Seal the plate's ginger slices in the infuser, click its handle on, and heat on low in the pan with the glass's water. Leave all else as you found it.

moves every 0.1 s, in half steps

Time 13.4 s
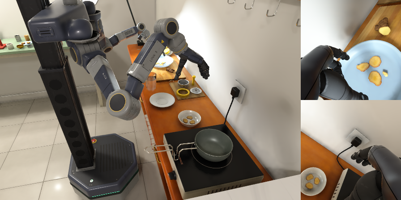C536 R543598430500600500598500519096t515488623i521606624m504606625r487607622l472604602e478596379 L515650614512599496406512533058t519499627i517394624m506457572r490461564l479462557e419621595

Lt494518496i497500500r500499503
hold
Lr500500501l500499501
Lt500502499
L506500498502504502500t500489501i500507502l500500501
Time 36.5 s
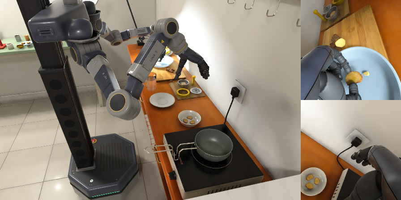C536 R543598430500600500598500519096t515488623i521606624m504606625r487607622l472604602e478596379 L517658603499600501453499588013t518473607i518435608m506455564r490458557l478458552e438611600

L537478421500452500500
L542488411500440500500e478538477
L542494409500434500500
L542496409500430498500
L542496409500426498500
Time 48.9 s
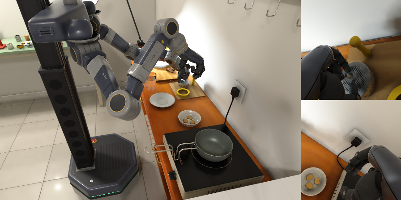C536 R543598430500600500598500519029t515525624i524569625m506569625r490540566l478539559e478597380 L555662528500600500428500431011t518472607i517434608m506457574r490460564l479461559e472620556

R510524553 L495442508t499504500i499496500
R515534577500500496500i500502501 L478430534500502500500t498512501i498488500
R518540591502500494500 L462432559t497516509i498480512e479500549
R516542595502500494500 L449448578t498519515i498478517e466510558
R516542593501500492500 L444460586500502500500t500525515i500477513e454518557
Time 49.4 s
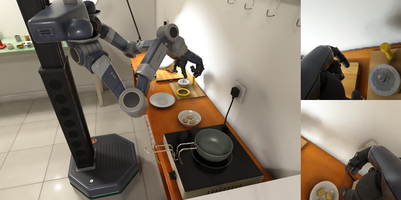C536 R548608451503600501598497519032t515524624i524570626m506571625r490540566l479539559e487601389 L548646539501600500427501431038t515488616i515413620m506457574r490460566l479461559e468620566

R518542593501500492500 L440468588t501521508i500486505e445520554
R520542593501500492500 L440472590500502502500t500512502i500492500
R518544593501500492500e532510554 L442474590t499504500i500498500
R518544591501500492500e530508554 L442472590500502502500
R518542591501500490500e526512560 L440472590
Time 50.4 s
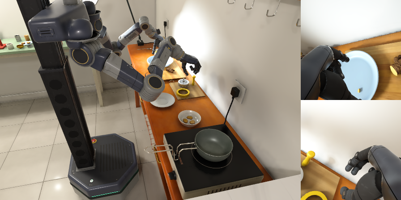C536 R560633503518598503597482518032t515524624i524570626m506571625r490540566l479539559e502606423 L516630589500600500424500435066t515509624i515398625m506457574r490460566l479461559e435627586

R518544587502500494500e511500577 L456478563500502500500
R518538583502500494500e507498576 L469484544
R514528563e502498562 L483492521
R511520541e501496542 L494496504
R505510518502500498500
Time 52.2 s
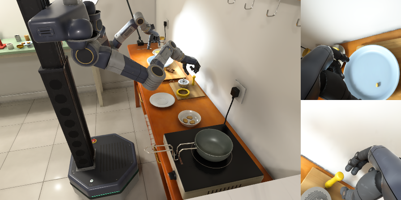C536 R566643524522597504596478519032t515524624i524570626m506571625r490540566l479539559e503605443 L509627600500600500424500435066t515509624i515398625m506457574r490460566l479461559e430627588

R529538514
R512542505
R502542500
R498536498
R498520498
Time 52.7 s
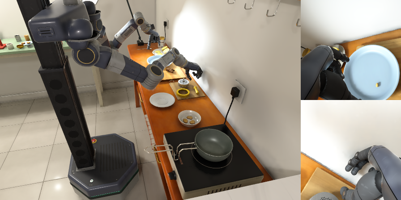C536 R571654527522597504596478518032t515524624i524570626m506571625r490540566l479539559e501608447 L509627600500600500424500435066t515509624i515398625m506457574r490460566l479461559e430627588

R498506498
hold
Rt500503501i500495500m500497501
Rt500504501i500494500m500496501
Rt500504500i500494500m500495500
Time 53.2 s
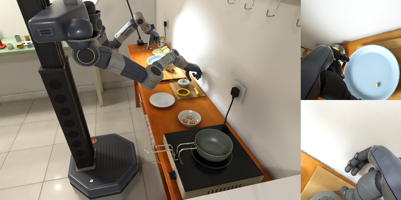C536 R571656527522597504596477518029t515525624i524568626m506569626r490540566l479539559e501608447 L509627600500600500424500435066t515509624i515398625m506457574r490460566l479461559e430627588

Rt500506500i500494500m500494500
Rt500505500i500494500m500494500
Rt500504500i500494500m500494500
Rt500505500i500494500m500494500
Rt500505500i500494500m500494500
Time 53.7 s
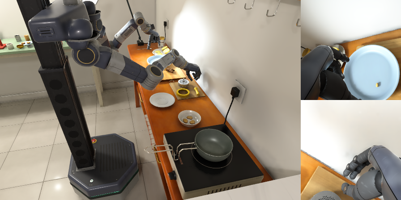C536 R571656527522597504596478518011t515532625i524557626m506560626r490540566l479539559e501608447 L509627600500600500424500435066t515509624i515398625m506457574r490460566l479461559e430627588

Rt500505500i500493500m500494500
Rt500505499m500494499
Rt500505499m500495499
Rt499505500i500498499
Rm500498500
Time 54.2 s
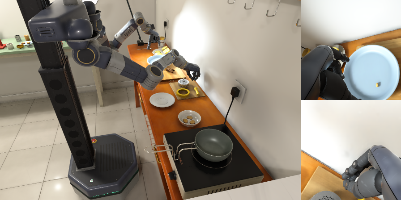C536 R571656527522597504596477518000t515539624i524551626m506552625r490540566l479539559e501608447 L509627600500600500424500435066t515509624i515398625m506457574r490460566l479461559e430627588

Rt500502500m500500501
Rt501504498i499497499m500497499r500500499
R498496494498500500500t501507497i499496499m499496498r500500498l500500499
R497486482490504503500t500501499i500502500m500501499e508484501
R498478464478510505500t500490500i500512500m500512500r499500500l500500501e513472509
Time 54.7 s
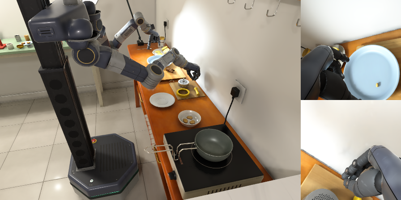C536 R571655525521598501596479517000t515541624i524550626m506551625r490540565l479539559e502607447 L509627600500600500424500435066t515509624i515398625m506457574r490460566l479461559e430627588

R500488444462518509500t500483501i501517501m500519501r500500501l500500501
R499504432451524511500t500483500i500517500m500517500
R498508440458520509500t500490500
R497504456472512506500m500503500
R498502474
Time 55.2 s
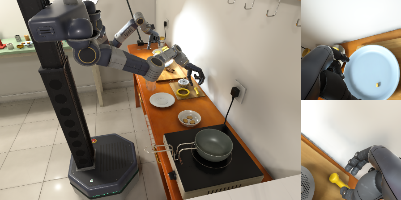C536 R571655508510593464599491506031t515524624i524570626m506570625r490540566l479539559e503601454 L509627600500600500424500435066t515509624i515398625m506457574r490460566l479461559e430626588

R497500490496502500500
hold
R498498498
R500500498
R504512494
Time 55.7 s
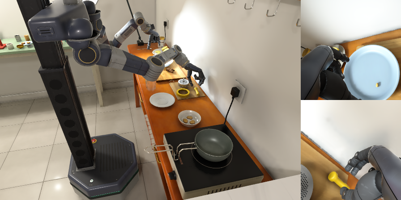C536 R571655508510592463599491505032t515523624i524570626m506570625r490540566l479539559e503601455 L509627600500600500424500435066t515509624i515398625m506457574r490460566l479461559e430626588

R507524491
R507528489
R503526488
R501522488
R501520488
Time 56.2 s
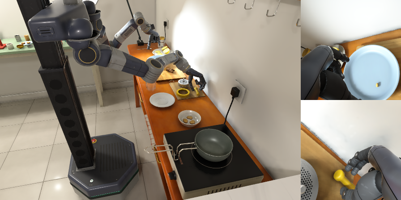C536 R573663505510592463599491505032t515523624i524570626m506570625r490540566l479539559e502604455 L509627600500600500424500435066t515509624i515398625m506457574r490460566l479461559e430626588

R499512492
hold
hold
Rt500504500i500495500m500495500
Rt500505500
Ri500494500m500495500
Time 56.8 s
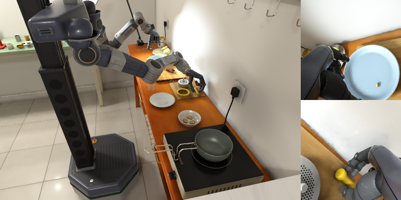C536 R573664505510592463599491505025t515526624i524566626m506567626r490540566l479539559e502604454 L509627600500600500424500435066t515509624i515398625m506457574r490460566l479461559e430626588

Rt500504500i500494500m500494500
Rt500503500i500494500m500495500
Rt500503500i500494500m500494500
Rt500503500i500494500m500494500
Rt500504500i500494500m500494500
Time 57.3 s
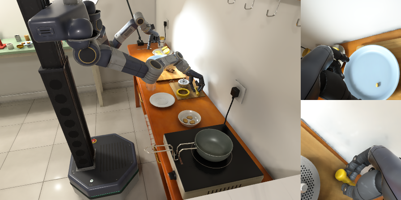C536 R573664505510592463599491505011t515531624i524557626m506557626r490540566l479539559e502604454 L509627600500600500424500435066t515509624i515398625m506457574r490460566l479461559e430626588

Rt500502500i500497499m500494499
Ri499497499m500499499
R498500498t500507498i499496498m500498498r500500499l500500499
Rt501514496i498494498m499496498r500500497l500500497
Rt501516495i498492497m499494497l501500497
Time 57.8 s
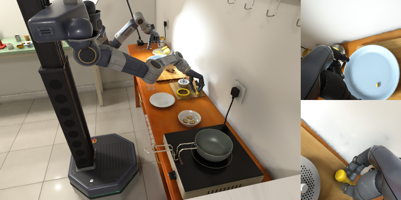C536 R573664505510592463599491505009t515532624i524556626m506556625r490540565l479539558e502604454 L509627600500600500424500435066t515509624i515398625m506457574r490460566l479461559e430626588

Rr500500497
Rm500493497r500500497l501501498
Ri498491497l500500498
Rr500500497l500500498
Rr500500497l500500498
hold
Ri499492497r500501498l500501498
hold
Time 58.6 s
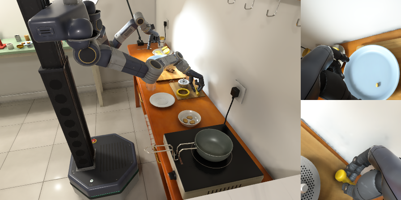C536 R573664505510592463599491505008t515532624i524556626m506555625r491541558l479540553e502604454 L509627600500600500424500435066t515509624i515398625m506457574r490460566l479461559e430626588

hold
R498486494514498503500r499501499l500501499
R497474490530496506500e512506435
R497472482543494509500e506514411
R495474478553492511500t502515495r500501499e492528402
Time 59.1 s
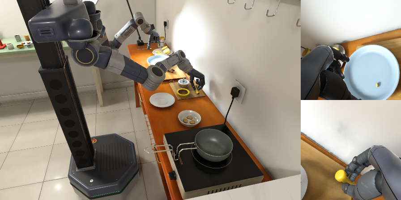C536 R572660503506599487600495507008t515532624i524555626m506555625r490542557l478541551e503606442 L509627600500600500424500435066t515509624i515398625m506457574r490460566l479461559e430627588

R494476476557492510500
R494478476557492510500
R493482478557492510500
R493486478559492512500
R492492476559494512500e455538453
